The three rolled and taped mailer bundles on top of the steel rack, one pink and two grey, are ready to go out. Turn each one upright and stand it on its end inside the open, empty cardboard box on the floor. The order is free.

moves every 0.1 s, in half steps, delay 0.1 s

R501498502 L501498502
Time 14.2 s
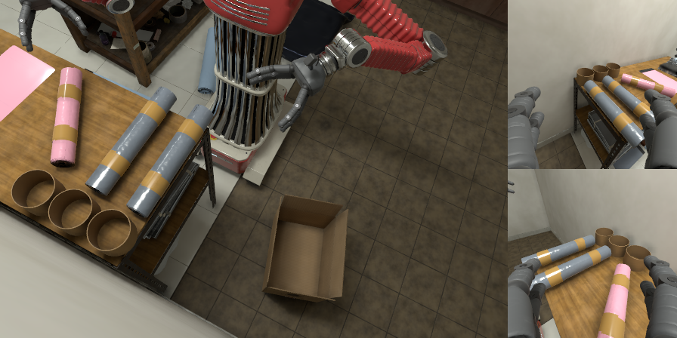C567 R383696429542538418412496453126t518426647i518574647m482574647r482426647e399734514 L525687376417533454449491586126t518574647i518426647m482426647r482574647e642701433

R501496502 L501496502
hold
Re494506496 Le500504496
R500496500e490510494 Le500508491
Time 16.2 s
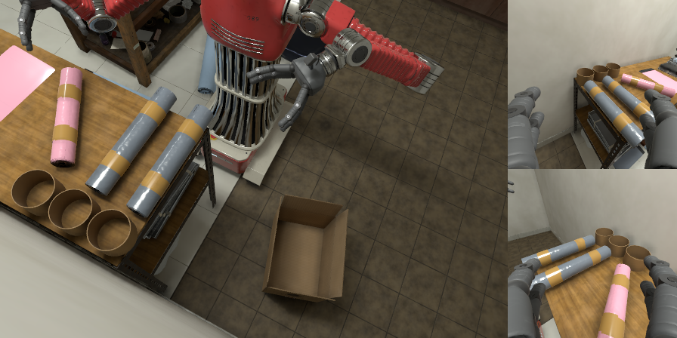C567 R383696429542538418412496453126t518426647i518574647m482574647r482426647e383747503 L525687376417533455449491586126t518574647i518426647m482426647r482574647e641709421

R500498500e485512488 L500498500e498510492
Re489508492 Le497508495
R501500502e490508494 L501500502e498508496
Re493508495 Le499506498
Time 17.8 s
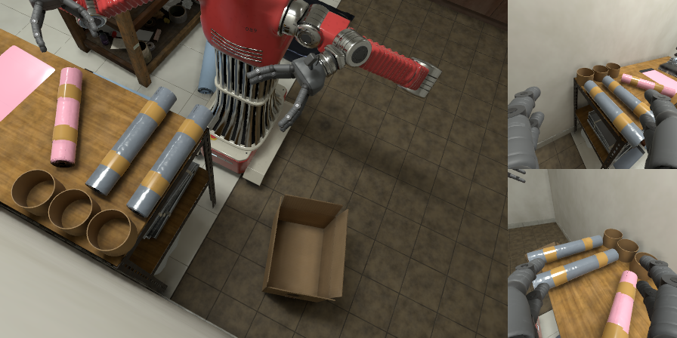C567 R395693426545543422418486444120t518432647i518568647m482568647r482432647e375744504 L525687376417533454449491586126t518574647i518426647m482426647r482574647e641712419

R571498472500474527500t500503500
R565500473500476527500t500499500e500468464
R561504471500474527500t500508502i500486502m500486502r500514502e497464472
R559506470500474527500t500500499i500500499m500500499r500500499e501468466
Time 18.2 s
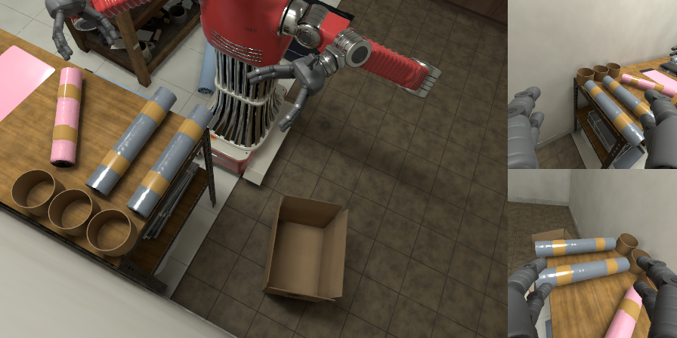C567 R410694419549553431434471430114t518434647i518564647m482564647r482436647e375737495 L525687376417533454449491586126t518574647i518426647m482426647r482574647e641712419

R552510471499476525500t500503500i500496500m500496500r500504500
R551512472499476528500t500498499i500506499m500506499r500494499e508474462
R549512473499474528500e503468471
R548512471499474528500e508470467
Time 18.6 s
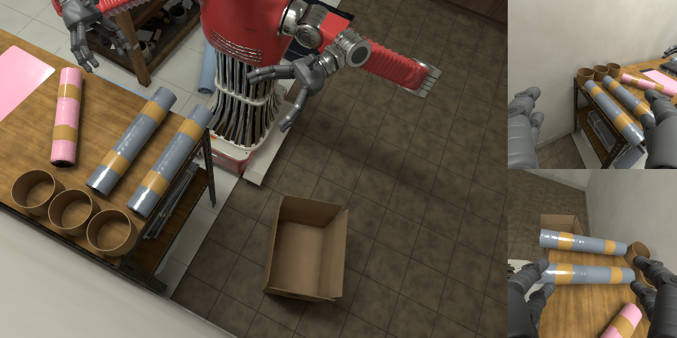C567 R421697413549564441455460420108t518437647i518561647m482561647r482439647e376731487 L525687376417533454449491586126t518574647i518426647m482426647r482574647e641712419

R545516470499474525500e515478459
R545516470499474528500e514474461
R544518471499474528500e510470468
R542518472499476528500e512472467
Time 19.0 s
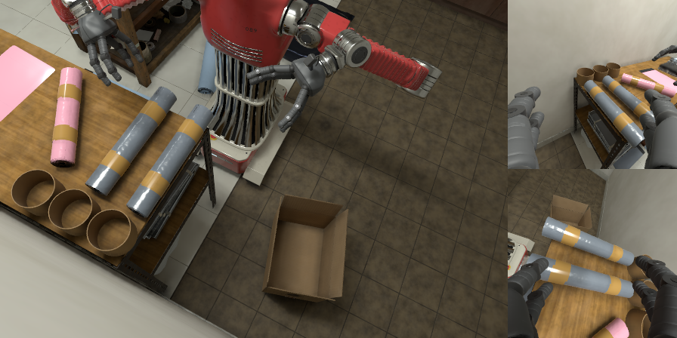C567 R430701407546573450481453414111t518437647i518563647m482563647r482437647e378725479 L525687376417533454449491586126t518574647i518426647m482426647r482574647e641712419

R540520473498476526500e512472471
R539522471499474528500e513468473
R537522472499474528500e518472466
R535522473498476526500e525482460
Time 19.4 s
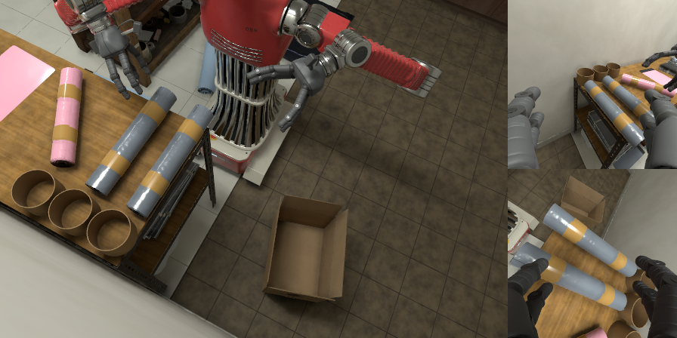C567 R439706400539581457507451413111t518437647i518563647m482563647r482437647e381718473 L525687376417533454449491586126t518574647i518426647m482426647r482574647e641711419

R535524471498476526500e521476467
R535524473499474528500e519466472
R534524474499474528500e523472470
R533524472496476527500
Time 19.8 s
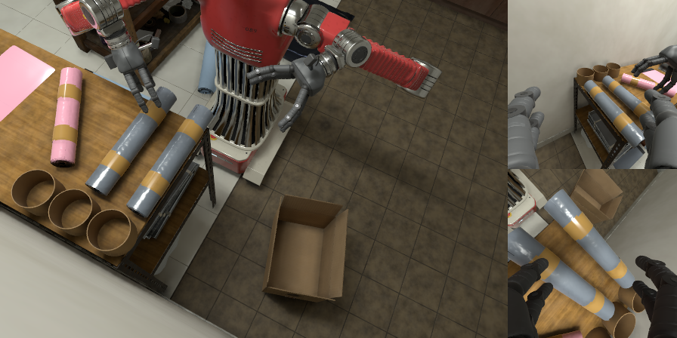C567 R446712394530588463533454417111t518437647i518563647m482563647r482437647e385712465 L525687376417533454449491586126t518574647i518426647m482426647r482574647e641712419

R531526473496476527500
R531528473499476528500
R529526474499476528500e527476473
R527526475496476527500e521466480
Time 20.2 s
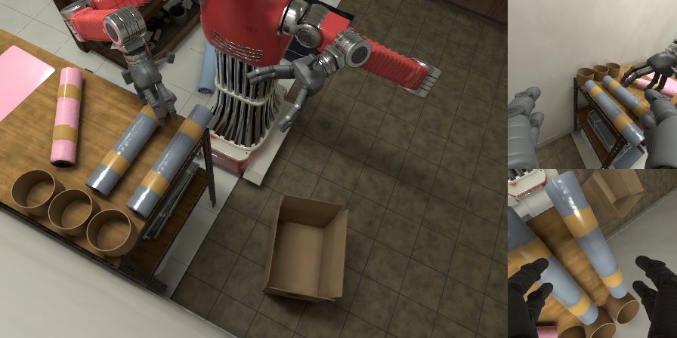C567 R452719388518592466556462426111t518437647i518563647m482563647r482437647e392709458 L525687376417533454449491586126t518574647i518426647m482426647r482574647e641712419

R526526476496476527500e523474479
R524530476497476529500
R522528477497476529500
R519528479496476527500
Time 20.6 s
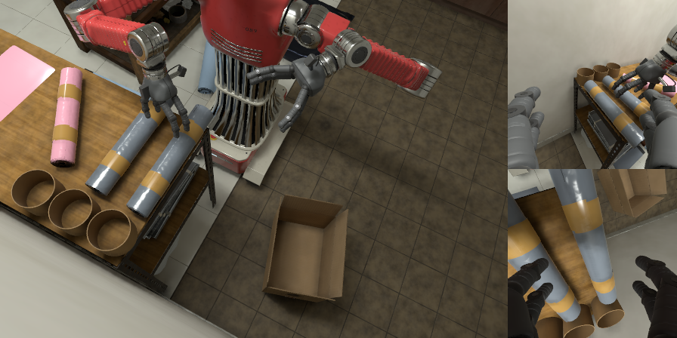C567 R457726382504594466575475439111t518437647i518563647m482563647r482437647e397704453 L525687376417533454449491586126t518574647i518426647m482426647r482574647e641712419

R515526481497478524500
R512524485498482521500
R509516491497486517500
R503508496497490511500
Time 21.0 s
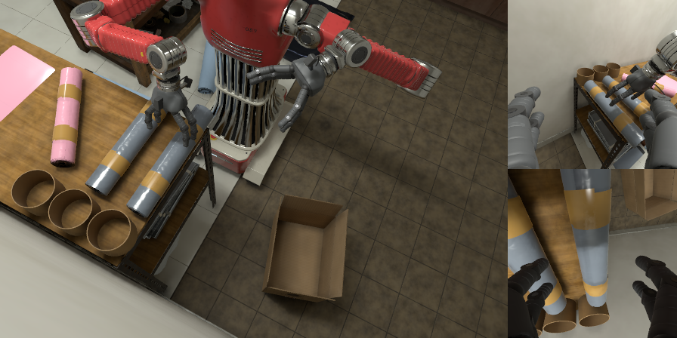C567 R460732378493593464587488452111t518437647i518563647m482563647r482437647e403703448 L525687376417533454449491586126t518574647i518426647m482426647r482574647e641712419

R500502500498496505500
hold
R501498502500500500500
hold
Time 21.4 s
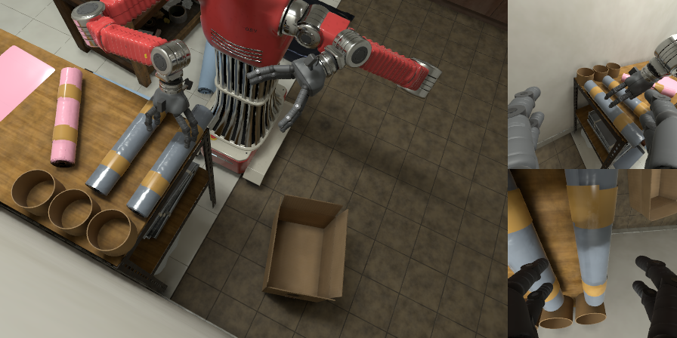C567 R459733378491593463589491455111t518437647i518563647m482563647r482437647e404703448 L525687376417533455449491586126t518574647i518426647m482426647r482574647e641712419

R501498502t500502500
R501504497t500506500i500496500m500496500r500504500
R501514493
R500530487
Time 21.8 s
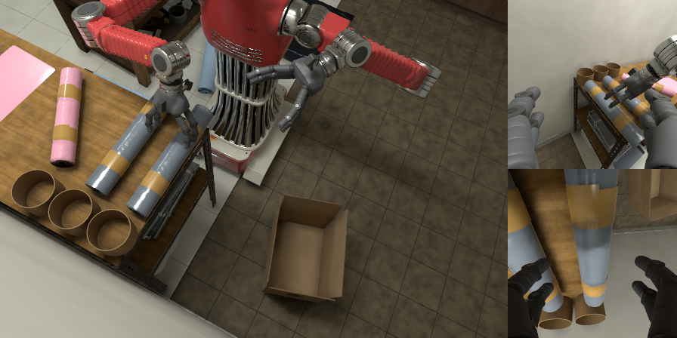C567 R459734377491593463589491455105t518440647i518561647m482561647r482439647e403703448 L525687376417533455449491586126t518574647i518426647m482426647r482574647e641712419

R499544480i500496500m500496500r500504500
R497556477t500501500
R494560476t500502500i500496500m500496500r500504500
R495556478t500502500i500496500m500496500r500504500
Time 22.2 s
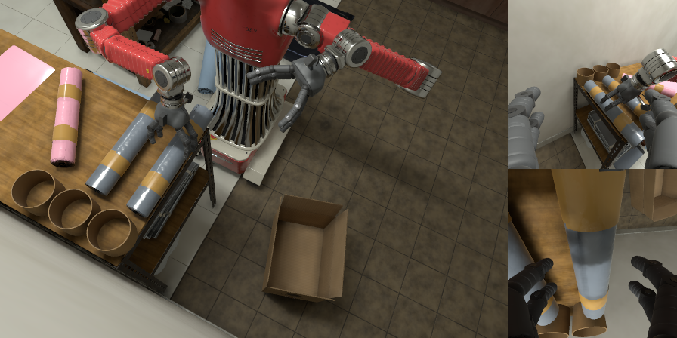C567 R459744373491593464589491455098t518443647i518557647m482557647r482443647e404708447 L525687376417533455449491586126t518574647i518426647m482426647r482574647e641712419

R494552480t500503500i500496500m500496500r500504500
R497538486t500503500i500496500m500496500r500504500
R498522492t500503500i500496500m500496500r500504500
Rt500503500i500496500m500496500r500504500
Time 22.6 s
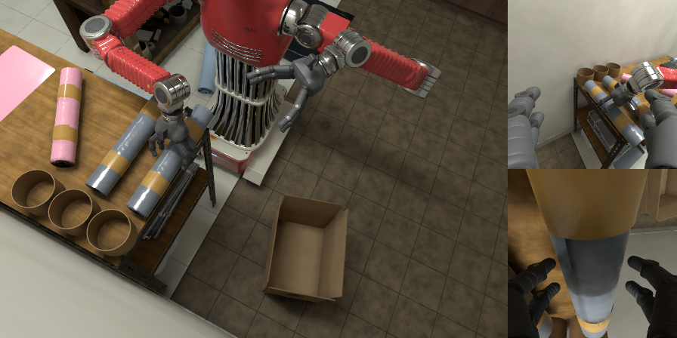C567 R458755369491593463589491455090t518446647i518552647m482552647r482448647e405715446 L525687376417533455449491586126t518574647i518426647m482426647r482574647e641712419

Rt500503500i500496500m500496500r500504500
R501496502t500503500i500496500m500496500r500504500
Rt500503500i500496500m500496500r500504500
Rt500503500i500496500m500496500r500504500
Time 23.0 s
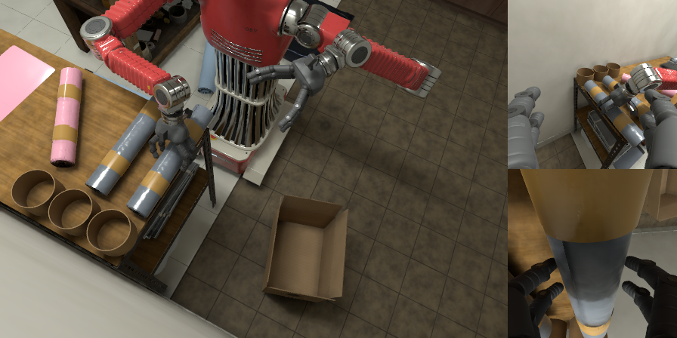C567 R458755368491593463589491455082t518450647i518548647m482548647r482452647e405715446 L525687376417533454449491586126t518574647i518426647m482426647r482574647e641712419

Rt500503500i500496500m500496500r500504500
Rt500504500i500496500m500496500r500504500
Ri500495500m500495500r500505500
Rt500503500i500495500m500495500r500505500
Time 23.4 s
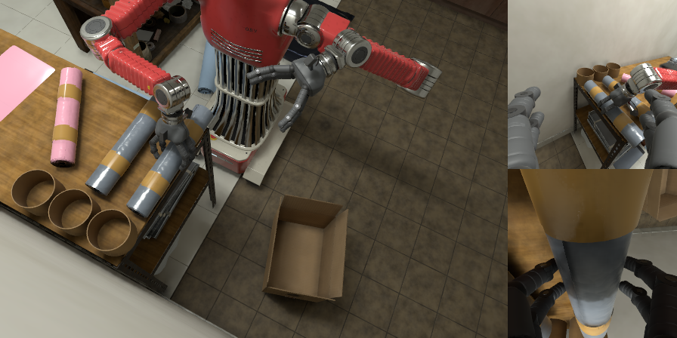C567 R458755368491593463589490455073t518454647i518543647m482543647r482457647e405715446 L525687376417533455449491586126t518574647i518426647m482426647r482574647e641712419

Rt500504500i500495500m500495500r500505500
Rt500505500i500500499m500501500r500500499
Rt500505500m500501500
Rt500506499i500490499m500490499r500509499
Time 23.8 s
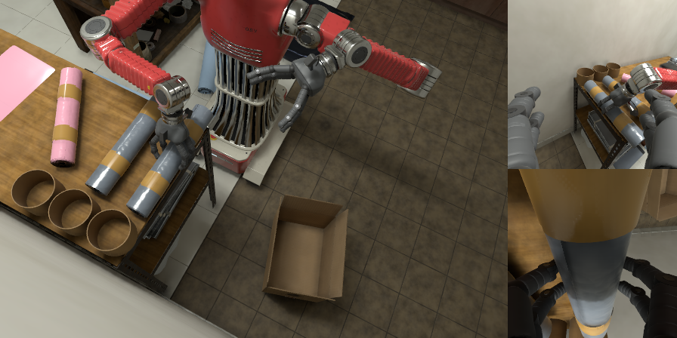C567 R458755368491593463589490455067t518458647i518541647m482543647r482458647e405715446 L525687376417533455449491586126t518574647i518426647m482426647r482574647e641712419

Rt500519496i500469493m500468493r500530494
Rt500532491i500452483m500451482r500547484
Rt500536489i500448479m500447479r500551480
Ri500449479m500448479
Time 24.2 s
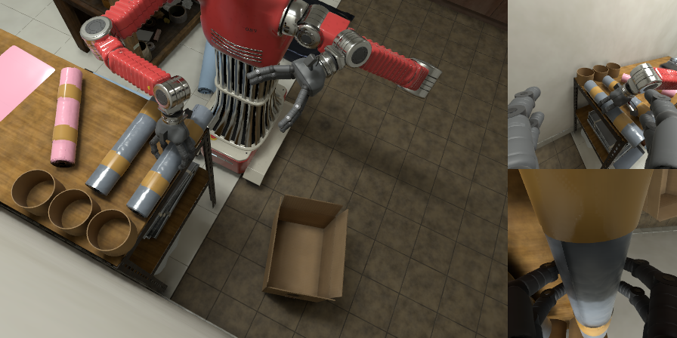C567 R458756368491593463589490455062t518461646i518539646m482540646r482460646e405716446 L525687376417533455449491586126t518574647i518426647m482426647r482574647e641712419

hold
R502494504
R502490504
hold
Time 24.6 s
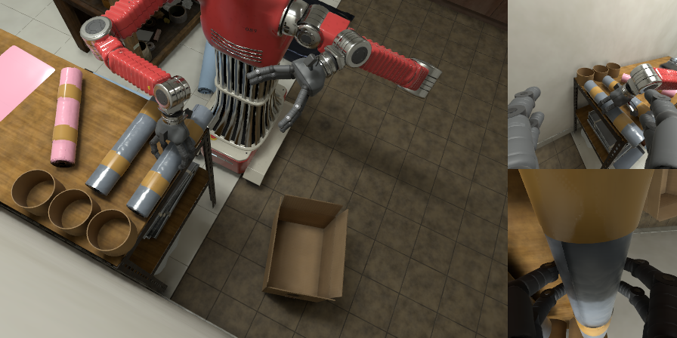C567 R458756368491593463589490455062t519461646i518539646m482540646r482460646e405716446 L525687376417533455449491586126t518574647i518426647m482426647r482574647e641712419

hold
Re498484501
R502490504e495464503
Re492450506
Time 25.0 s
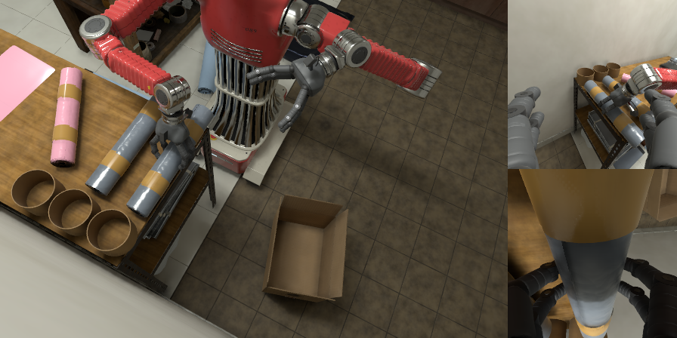C567 R458756368491593463589491455062t519461646i518538646m482540646r482460646e405714446 L525687376417533455449491586126t518574647i518426647m482426647r482574647e641712419

Re497442504
Re500440504
Re503440505
Re504442507
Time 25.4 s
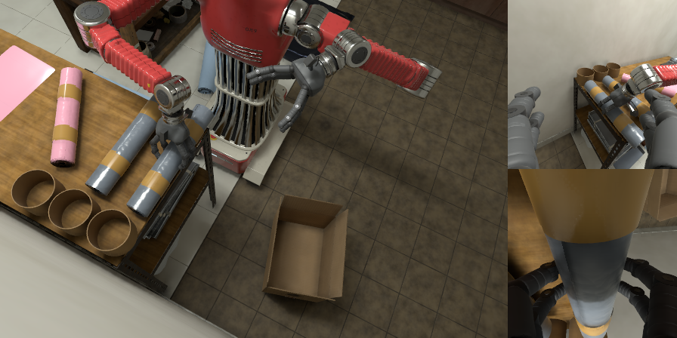C567 R458756368491593463589491455062t519461646i518538646m482540646r482460646e404703447 L525687376417533455449491586126t518574647i518426647m482426647r482574647e641712419

R502482504e506456504 L505496504t500496500i500504500m500504500r500496500
R504470503e505466504 L512494505501500497500t500493500i500508500m500508500r500492500
R515452503 L521488505504500494500t500495500i500505500m500505500r500495500
R534432505 L531484509504498491500t500497500i500504500m500504500r500496500
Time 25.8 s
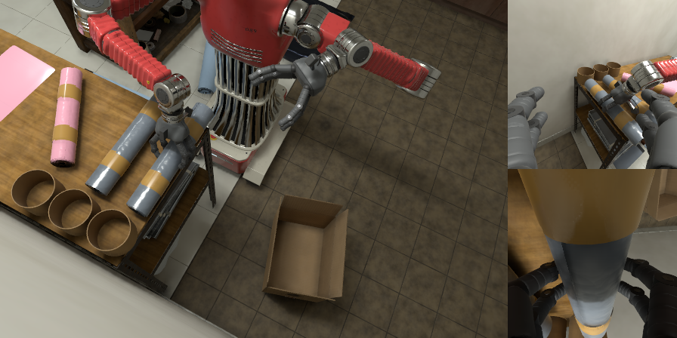C567 R458753368491593463589491455062t519461646i518538646m482540646r482460646e405694448 L526687376418534455449491586120t518568647i518432647m482432647r482568647e641712419

R558418508501500497500 L537484510505498488500t500497500i500503500m500503500r500497500
R579424509504502494500 L539484509508498485500
R591436507509506486500 L536484509509498482500t500499500i500501500m500501500r500499500
R597450509514510479500 L534484509509498482500t500492502i500515502m500515502r500485502
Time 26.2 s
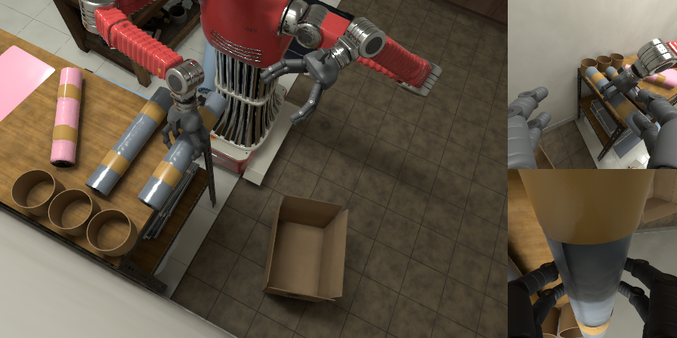C567 R472739370494594465588488454062t519461646i518538646m482540646r482460646e412687445 L534684378422544456447492585113t518565647i518436647m482436647r482564647e641711419

R592460509518512473500 L531486509510498484500t500500499i500501500m500501500r500499500
R587470507519512472500e551502476 L527488509508496485500t500496501i500506501m500506501r500494501
R581478505519510472500e549510477 L524490508508496485500t500503499i500493499m500493499r500507499
R575484506519510472500e540516482 L523490506508498485500i500495499m500495499r500505499
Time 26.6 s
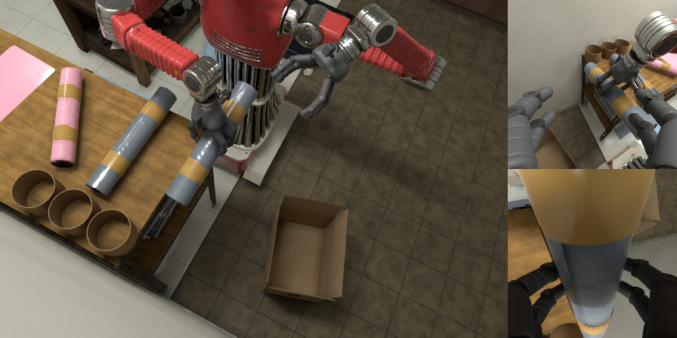C567 R492733371510597479580480444062t519461646i518538646m482540646r482460646e425687439 L540682379429556457445493583104t518562647i518442648m482442648r482558648e641705420

R570490505521512471500e537522484 L521492505508498485500
R563492504519512472500e534526483 L519492506507498487500
R559498506519510472500e527528486 L518492509507498487500
R556498505521510471500e524528490 L517492507505498488500
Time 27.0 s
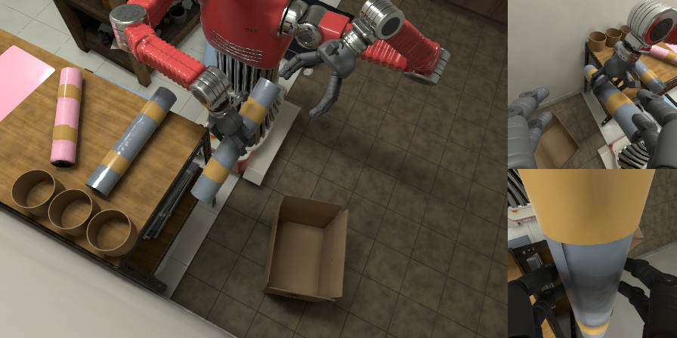C567 R507732372529595492570473434061t519461646i518538646m482540646r482460646e434692435 L545682380436565460443494582111t518564647i518437647m482437647r482563647e641699421

R555502506522512473500e528532488 L515492508504498487500
R552506505522512473500e523536488 L517496507507500487500
R547506505522510473500e519536493 L516494505507500487500
R544506507522510473500e520538490 L515494508505498488500
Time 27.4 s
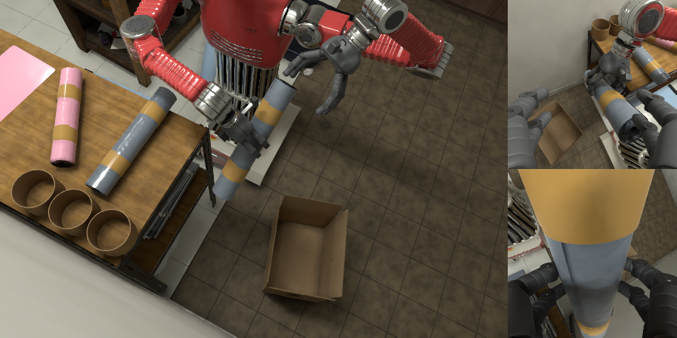C567 R519735373548588505558472424061t519461646i518538646m482539646r482460646e440699433 L549681381442573463442495581111t518564647i518437647m482437647r482563647e640693421

R543506505523512475500e520536492 L515494508505498488500
R540510504523512475500e517540494 L514494506506498490500
R540508504525512474500e515544499 L514494506505498488500
R537510506525512474500e514544497 L515496508505498488500
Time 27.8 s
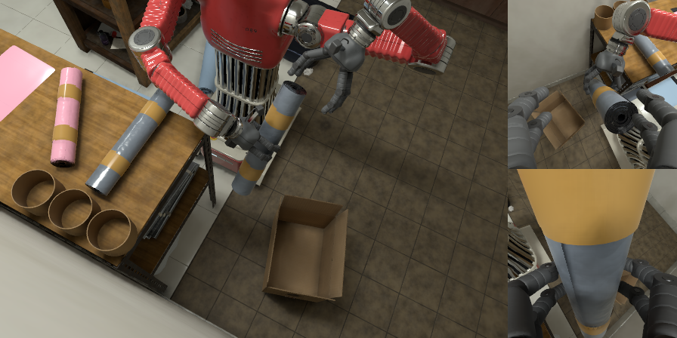C567 R529738374564575515547477415061t519461646i518538646m482539646r482460646e444707431 L552681382449579465440497580111t518564647i518437647m482437647r482563647e639689422

R537510506523512475500e511544499 L515496508505498488500
R537510506523512475500e511546499 L516498505506498490500
R538506508525512474500e513546500 L515496508506498490500
R540504509526512476500e514540502 L518496509505498488500
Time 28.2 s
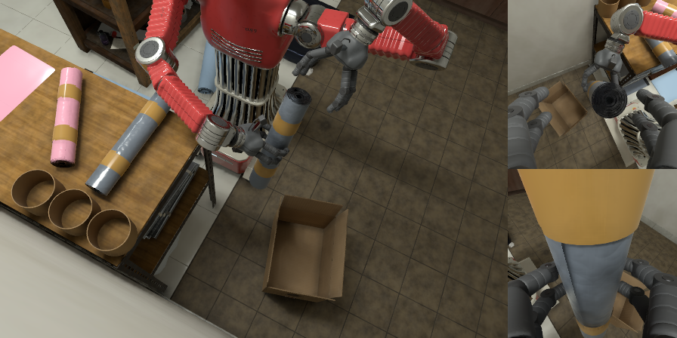C567 R537741375579558521535485407061t518461646i518538646m482540646r482460646e447717431 L555681382456584468439498579111t518564647i518437647m482437647r482563647e639686423

R542498508523510479500 L517498507505500488500
R543492509521510480500 L515498508504500491500
R536488509516510483500 L514498509504498494500
R529486508511506487500 L511498508502498495500
